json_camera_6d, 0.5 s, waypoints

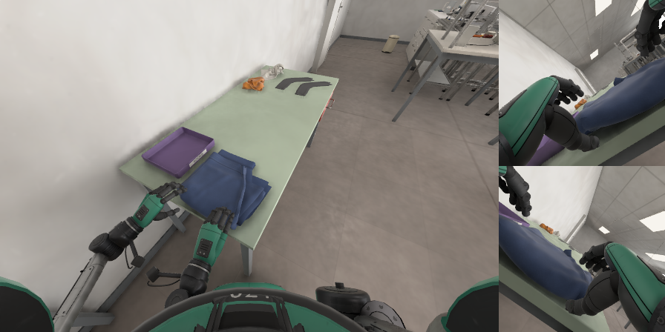R -99 186 542, 21 -7 97, 19 -98 -11, 68, tips 15 5 125, 21 88 126, 4 89 126, -12 89 121, -28 90 109. L -250 123 595, 48 -10 87, -37 88 31, 76, tips 15 -1 124, 21 -93 126, 4 -93 125, -13 -93 121, -28 -94 107. Base. Head 0 46. Camera 1389, 0 -66 -75
{"right": {"position": [-0.099, 0.186, 0.542], "rotation": [-0.958, -0.207, 0.197, 0.188, -0.976, -0.110], "gripper": 0.068, "thumb": [0.015, 0.005, 0.125], "index": [0.021, 0.088, 0.126], "middle": [0.004, 0.089, 0.126], "ring": [-0.012, 0.089, 0.121], "little": [-0.028, 0.090, 0.109]}, "left": {"position": [-0.250, 0.123, 0.595], "rotation": [0.792, 0.472, -0.387, -0.372, 0.876, 0.307], "gripper": 0.076, "thumb": [0.015, -0.001, 0.124], "index": [0.021, -0.093, 0.126], "middle": [0.004, -0.093, 0.125], "ring": [-0.013, -0.093, 0.121], "little": [-0.028, -0.094, 0.107]}, "base": [0.000, 0.000, 0.000], "head": [-0.001, 0.799]}

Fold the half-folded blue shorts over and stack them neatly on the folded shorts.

{"right": {"position": [-0.108, 0.183, 0.545], "rotation": [-0.983, -0.146, 0.112, 0.117, -0.965, -0.233], "gripper": 0.068, "thumb": [0.015, 0.005, 0.125], "index": [0.021, 0.088, 0.126], "middle": [0.004, 0.089, 0.125], "ring": [-0.012, 0.089, 0.121], "little": [-0.028, 0.090, 0.109]}, "left": {"position": [-0.262, 0.129, 0.589], "rotation": [0.796, 0.451, -0.403, -0.187, 0.817, 0.545], "gripper": 0.076, "thumb": [0.015, -0.001, 0.124], "index": [0.021, -0.092, 0.125], "middle": [0.004, -0.092, 0.125], "ring": [-0.012, -0.093, 0.121], "little": [-0.028, -0.094, 0.107]}, "base": [0.000, 0.000, 0.000], "head": [0.000, 0.799]}
